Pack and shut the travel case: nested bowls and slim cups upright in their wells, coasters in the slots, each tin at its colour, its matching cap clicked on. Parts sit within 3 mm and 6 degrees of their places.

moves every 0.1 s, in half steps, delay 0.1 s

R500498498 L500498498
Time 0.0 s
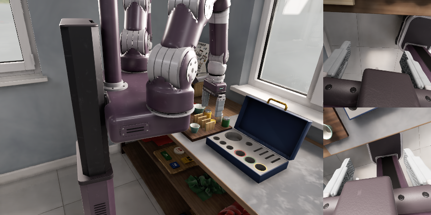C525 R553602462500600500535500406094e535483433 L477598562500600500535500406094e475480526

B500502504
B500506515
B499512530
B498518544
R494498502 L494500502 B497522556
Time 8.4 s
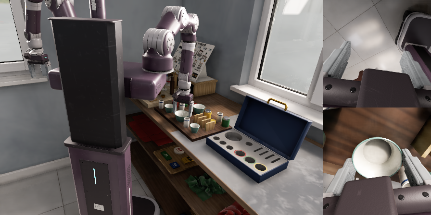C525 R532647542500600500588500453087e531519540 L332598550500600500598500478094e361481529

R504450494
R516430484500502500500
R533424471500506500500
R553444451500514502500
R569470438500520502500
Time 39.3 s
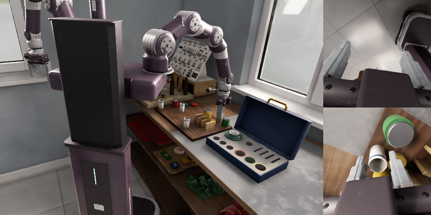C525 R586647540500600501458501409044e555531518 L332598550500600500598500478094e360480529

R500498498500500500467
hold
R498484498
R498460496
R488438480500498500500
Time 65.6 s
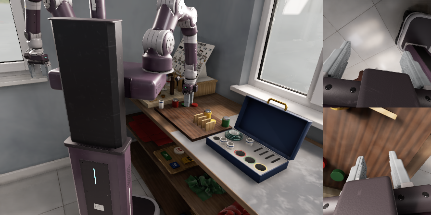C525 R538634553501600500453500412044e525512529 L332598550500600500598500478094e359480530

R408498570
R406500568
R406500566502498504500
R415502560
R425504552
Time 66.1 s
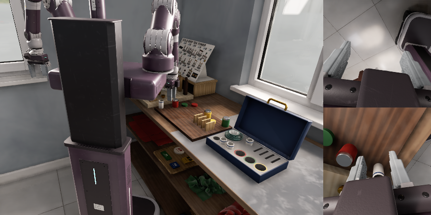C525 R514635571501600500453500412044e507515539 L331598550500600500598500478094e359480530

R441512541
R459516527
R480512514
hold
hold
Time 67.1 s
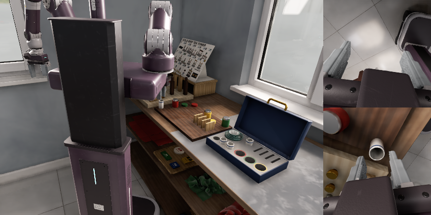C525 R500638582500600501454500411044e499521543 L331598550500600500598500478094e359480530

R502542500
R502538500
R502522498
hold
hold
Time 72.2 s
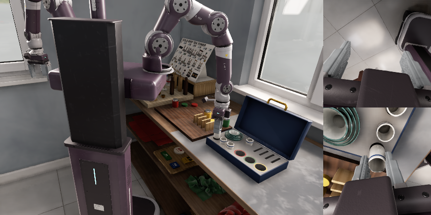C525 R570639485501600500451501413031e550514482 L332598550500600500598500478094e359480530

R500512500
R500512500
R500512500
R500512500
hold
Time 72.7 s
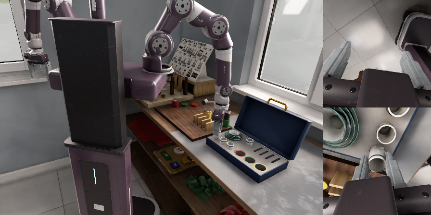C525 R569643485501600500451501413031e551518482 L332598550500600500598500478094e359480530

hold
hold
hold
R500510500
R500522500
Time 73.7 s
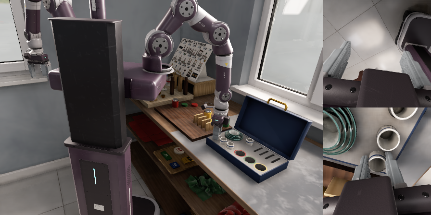C525 R569649485501600500451501413031e553523482 L332598550500600500598500478094e359480530

R500502500500500500500
hold
R500494498
R498470500
R498448502
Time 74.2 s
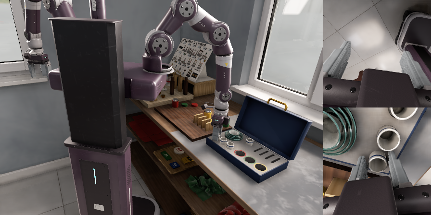C525 R570648485501600500450501413041e553523483 L332598550500600500598500478094e359480530

R498444514500498500500
R497454524500494500496
R497470528500480502500
R497482528500468502494
R497490528500462500500e488496518 Le498500500
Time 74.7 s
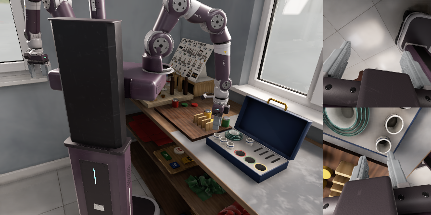C525 R569636490501600500460501408033e549512485 L332598550500600500598500478094e359480530

R497494528500462500497
R497496530500462500500
R497498530500462500497
R499498528500462500500
R499498528500462502496
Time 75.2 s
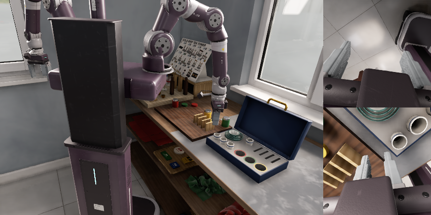C525 R568635498501600500495500400027e547511491 L332598550500600500598500478094e359480530

R499498530502464502500
R497500530502464500497
R497500528500462500500
R497500528500462500497
R497502528500462500500
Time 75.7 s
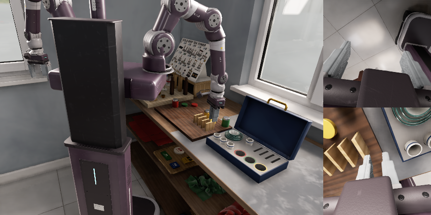C525 R568635506500600500530500405017e546512496 L332598550500600500598500478094e359480530

R499504530500466500500
R499510528502480500500
R497518526
R498512516
R500504506500500500500
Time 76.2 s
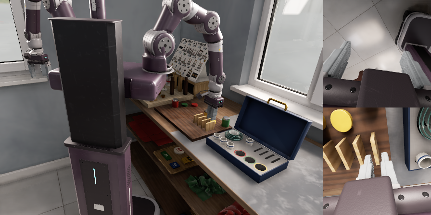C525 R567638514500600500548500413017e546515502 L332598550500600500598500478094e359480530

hold
hold
hold
R500498498
R500510498
R500532500
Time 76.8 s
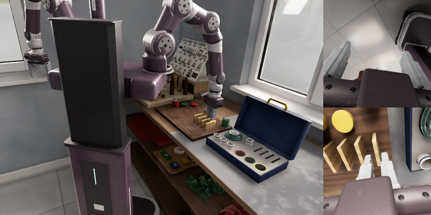C525 R567639514500600500549500413017e546515502 L332598550500600500598500478094e359480530

R500546500
R500546500
R500534500
R500516500
hold
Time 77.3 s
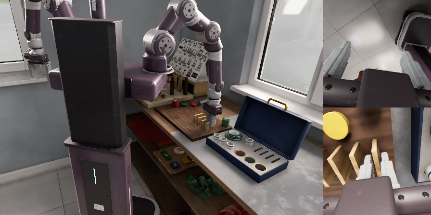C525 R567649514500600500549500413017e548524504 L332598550500600500598500478094e359480530

hold
R500498498
hold
R500498498500500500483
hold
hold
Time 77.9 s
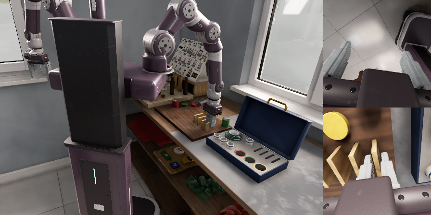C525 R567649514500600500549500413009e548525504 L332598550500600500598500478094e359480530

hold
R500496500
R500474498
R502448496e482456486
R510428482e485440476 Le500498502
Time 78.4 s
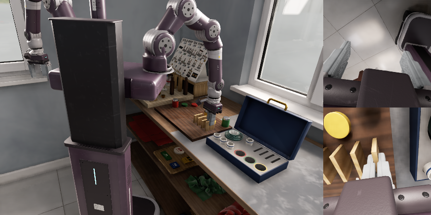C525 R567645514501600500549500413007e548523503 L332598550500600500598500478094e359480530

R525420467
R541434445
R556454427
R566476417
R570490414
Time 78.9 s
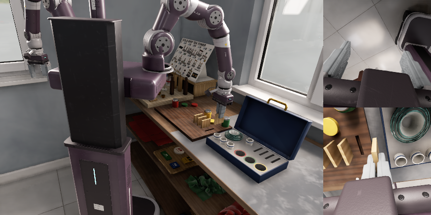C525 R577629501500600501549501413007e547509493 L332598550500600500598500478094e359480530

R568496414498498500500
R568498414
R568498414
R566498413
R568498414
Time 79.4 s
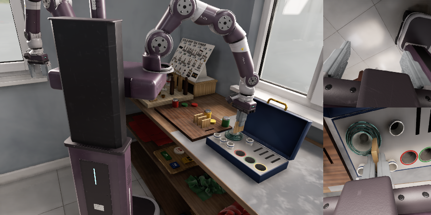C525 R596629479500600501549501413007e556513479 L332598550500600500598500478094e359480530

R568500414
R568500414498498498500
R568500416
R566504417
R560510421
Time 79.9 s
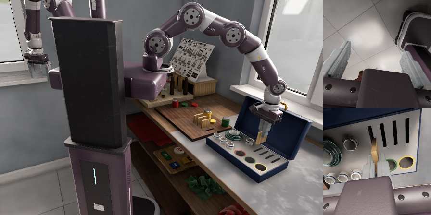C525 R614629457500600501550501414007e563522465 L332598550500600500598500478094e359480530

R549518435
R539526451e523556475 Le500500500
R525536469e520548482 Le500500500
R512542484e512542490 Le498500500
R504528494
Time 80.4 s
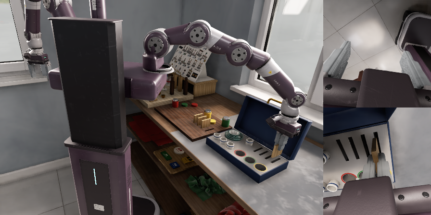C525 R625636443500600501550501414007e569537457 L332598550500600500598500478094e359480530

hold
hold
hold
hold
hold
R500502502
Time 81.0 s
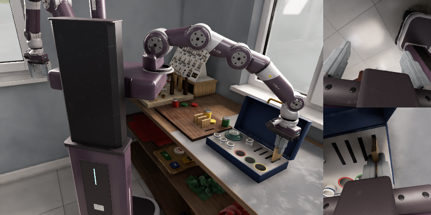C525 R625639443501600501550500414007e570540457 L332598550500600500598500478094e359479530

R502504504498498500500
R502506504e504500502
R500506502e506500500
R498508500e504506498 Le500502498
R498508500
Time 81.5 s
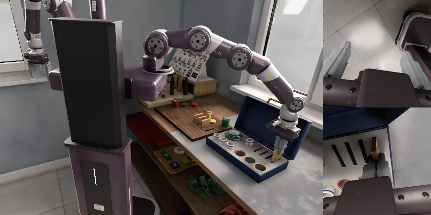C525 R625640443501600500551499414007e571541457 L332598550500600500598500478094e359480530

R498512500
R500510500
R500506500
hold
hold
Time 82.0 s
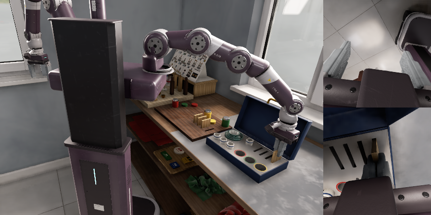C525 R625643443501600500551500414007e571544457 L332598550500600500598500478094e359480530

hold
hold
hold
R498498500
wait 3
R500508500
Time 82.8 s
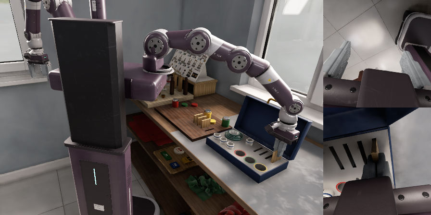C525 R625643443501600500551500414007e571544457 L332598550500600500598500478094e359480530

R498520500
R498526500
R500524498
R500514500
R498504500500500500510
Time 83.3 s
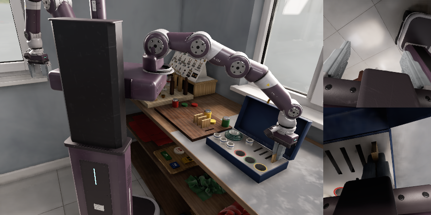C525 R625648443500600500551500414007e570550457 L332598550500600500598500478094e359480530

hold
R500494500
R500470500
R498444504
R486424522
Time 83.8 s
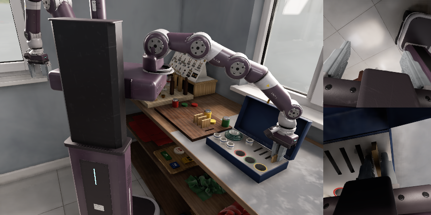C525 R625646443500600500551500414017e570548457 L332598550500600500598500478094e359480530

R469418543
R454434567
R444460587
R440482597502500502500
R438494599
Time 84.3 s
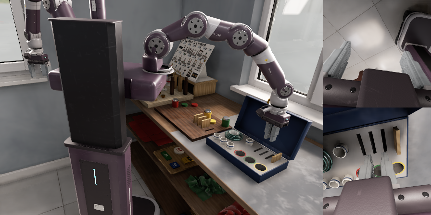C525 R617630457501600500551499414017e569522464 L332598550500600500598500478094e359480530

R436498599
R436498599502502502500
R436500599
R436500597
R434500597
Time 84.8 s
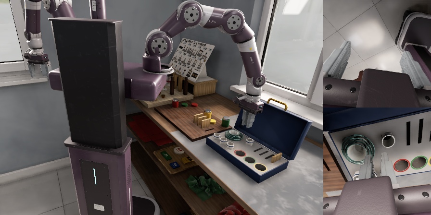C525 R600629483501600500550499413017e563511480 L332598550500600500598500478094e359480530

R432500594
R428500592502502500500
R424500586
R416500580
R414504572
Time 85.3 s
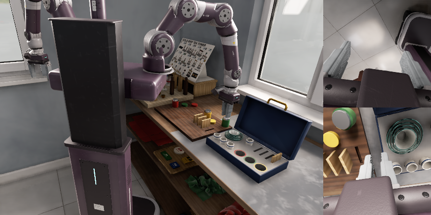C525 R582629507501600500549499413017e555507498 L332598550500600500598500478094e359480530

R421516558502500502500
R433530542
R457542525
R480544512
R492528504
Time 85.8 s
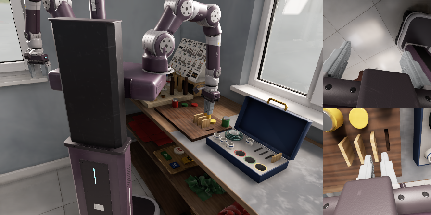C525 R564635521501600500549499413017e548509511 L331598550500600500598500478094e359480530

R498510500
hold
hold
R500520498
R502542500
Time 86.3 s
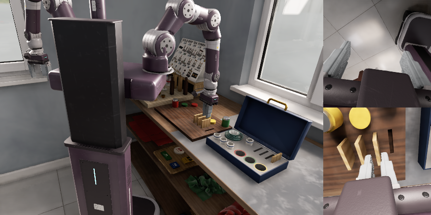C525 R563638522500600500549500413017e549513512 L332598550500600500598500478094e359480530

R502550500
R502544500
R500526498
hold
hold
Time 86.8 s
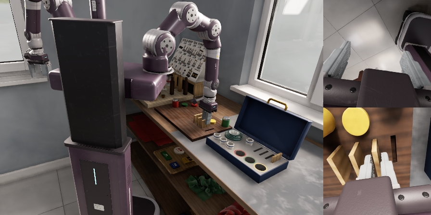C525 R563649522500600500549500413017e551523513 L332598550500600500598500478094e359480530

hold
R500498500500500500483
hold
hold
hold
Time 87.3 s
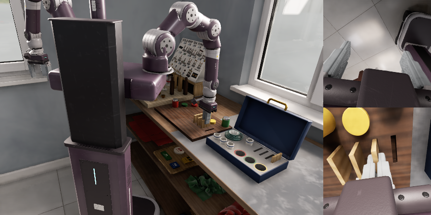C525 R563649522500600500549500413007e551523513 L332598550500600500598500478094e359480530

R500494498
R500474498
R502448496
R512426482
R525420465
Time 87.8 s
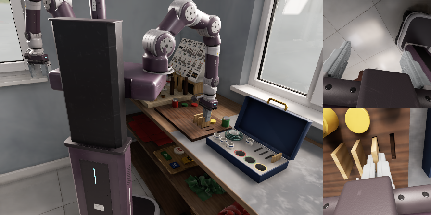C525 R563644522501600500549500413007e550517512 L332598550500600500598500478094e359480530

R541434443
R558454425
R568476418
R568492414
R570498414
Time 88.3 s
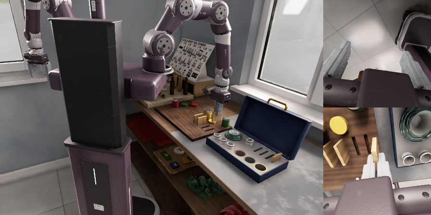C525 R575629507500600501549501413007e554505498 L332598550500600500598500478094e359480530

R570498414498498498500
R570498412
R568498412
R568498414
R570500414
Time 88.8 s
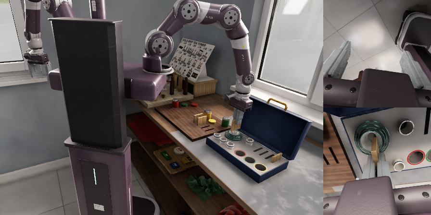C525 R594629484500600501550501413007e562508481 L332598550500600500598500478094e359480530

R570500414498498500500
R568500414
R566504417
R562510421
R549520435
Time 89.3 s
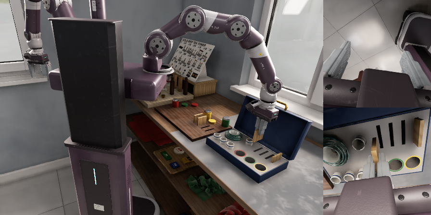C525 R612629461500600501551501414007e567518466 L332598550500600500598500478094e359480530

R539530451
R525538469
R512542484
R504528494
hold
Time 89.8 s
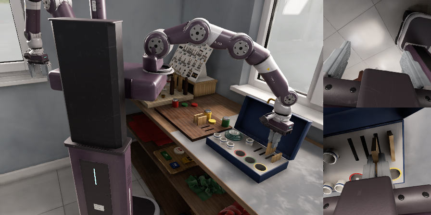C525 R621638450500600501551501414007e571533460 L332598550500600500598500478094e359480530

hold
hold
R500502502
R500506502
R500510500498500498500
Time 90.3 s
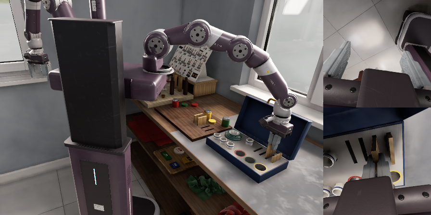C525 R621639450500600501551500414007e571534460 L332598550500600500598500478094e359480530

R500512500
R500512502
R500510500
R498508500
hold
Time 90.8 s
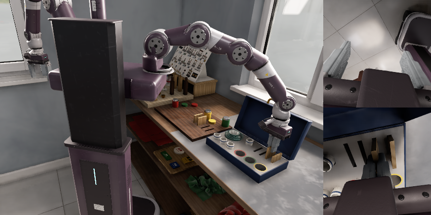C525 R621643450501600500551499414007e571537460 L332598550500600500598500478094e359480530

R500498500
hold
R500500500
R500510500
R500520500
R500524500
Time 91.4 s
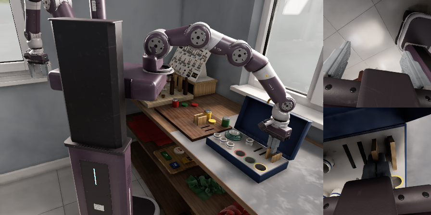C525 R621644450501600500551499414007e571539460 L332598550500600500598500478094e359480530

R500522500
R500514500
R500504500500500500510
hold
hold
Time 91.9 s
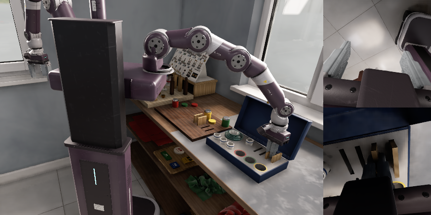C525 R621649450501600500551500414007e571544460 L332598550500600500598500478094e359480530

hold
R498494500
R498470500
R496444504
R482424520
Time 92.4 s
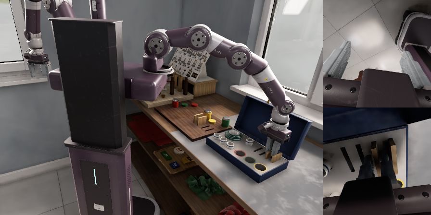C525 R621645450501600500551499414017e571541460 L332598550500600500598500478094e359480530

R467418539
R449436563
R436460581
R428482588
R428494590502502502500
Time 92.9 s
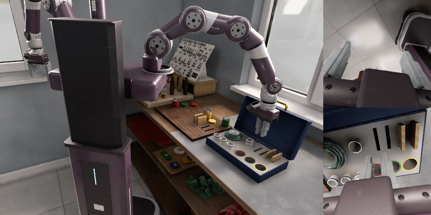C525 R610629465502600499551498414017e567517468 L332598550500600500598500478094e359480530

R426500590
R426500590
R428500590
R426500590
R426500590502502502500
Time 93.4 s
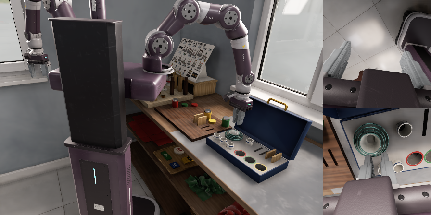C525 R591629489502600499550499413017e561508483 L332598550500600500598500478094e359480530

R426500590
R426502590
R426502590
R428504588502502502500
R432508584
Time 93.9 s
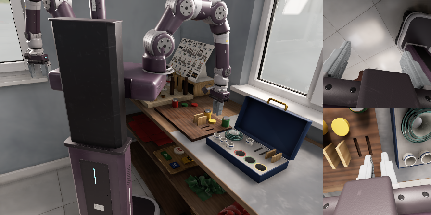C525 R572629513501600499549499413017e552505501 L332598550500600500598500478094e359480530

R440518573
R451528557
R467538537
R482540522
R492528510
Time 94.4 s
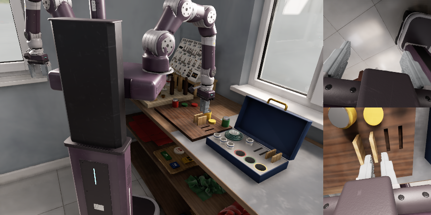C525 R559636528501600499548499412017e545510516 L332598550500600500598500478094e359480530

hold
hold
R500498498502500500500
hold
hold
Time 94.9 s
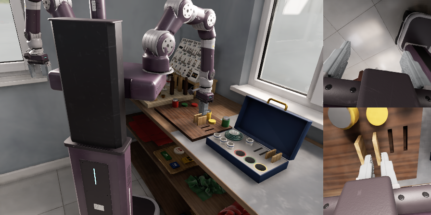C525 R558639529501600500548500412017e545513518 L332598550500600500598500478094e359480530

hold
hold
hold
R502500498
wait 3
R500520500
R502540500
R502548498
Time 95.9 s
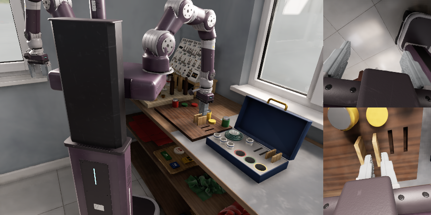C525 R559640529501600500548500412017e545515518 L332598550500600500598500478094e359480530

R500544498
R500526498
hold
hold
hold
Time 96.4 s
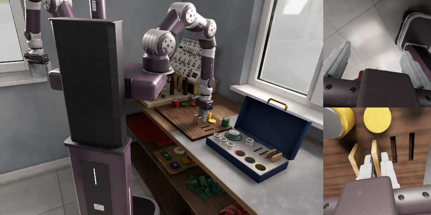C525 R559649529500600500548500412017e547523519 L332598550500600500598500478094e359480530

R500498498500500500483
hold
R500500500
hold
R500496498
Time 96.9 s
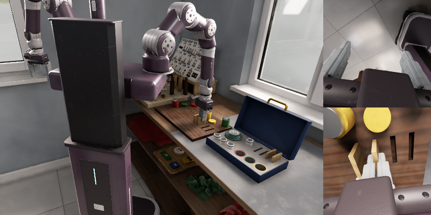C525 R559649529500600500548500412007e547523519 L332598550500600500598500478094e359480530

R500474498
R502446496
R512426482
R527418463
R543434441
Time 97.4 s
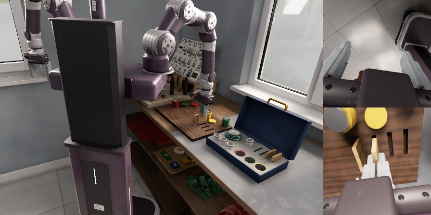C525 R560639528501600501548500412007e546514516 L332598550500600500598500478094e359480530

R558456425
R568478416498498502500
R570492412
R570498412
R570498412
